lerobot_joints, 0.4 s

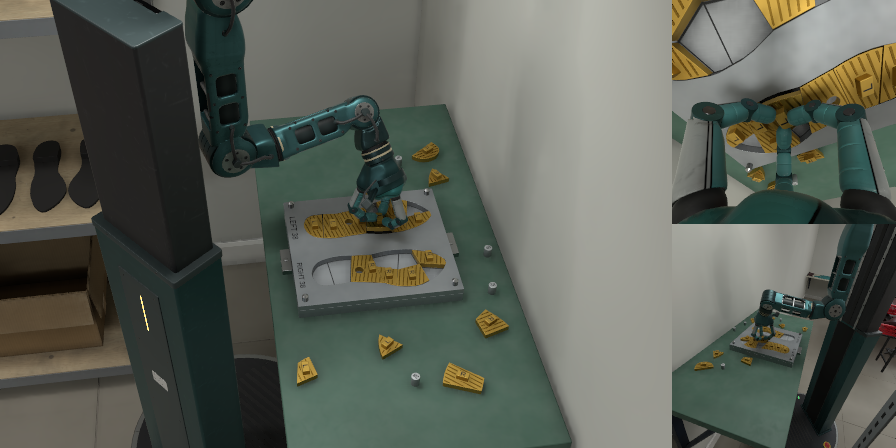R joints 23 -8 105 -38 -85 -107, 300 -168 50, -1 0 -100, 11 99 0, 16, tips 0 -19 136, 12 7 136, -14 8 136. Torso joints 844. Base. Camera -733 -1008 1339, 52 49 -70, 68 -73 0
{"j1.pos": 23.1, "j2.pos": -8.2, "j3.pos": 104.8, "j4.pos": -38.3, "j5.pos": -84.9, "j6.pos": -107.3, "grip.pos": 11, "thumb_x.pos": 0.0, "thumb_y.pos": -19.2, "thumb_z.pos": 135.9, "index_x.pos": 11.6, "index_y.pos": 6.7, "index_z.pos": 135.6, "middle_x.pos": -14.0, "middle_y.pos": 8.1, "middle_z.pos": 135.9, "t1.pos": 844.2, "forward.pos": 0.0, "left.pos": 0.0, "turn_left.pos": 0.0}

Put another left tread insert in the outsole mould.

{"j1.pos": 23.1, "j2.pos": -8.2, "j3.pos": 102.4, "j4.pos": -38.5, "j5.pos": -83.1, "j6.pos": -105.6, "grip.pos": 1, "thumb_x.pos": 0.0, "thumb_y.pos": -0.4, "thumb_z.pos": 121.7, "index_x.pos": -11.5, "index_y.pos": -6.3, "index_z.pos": 111.6, "middle_x.pos": 11.0, "middle_y.pos": -3.9, "middle_z.pos": 112.9, "t1.pos": 844.3, "forward.pos": 0.0, "left.pos": 0.0, "turn_left.pos": 0.0}
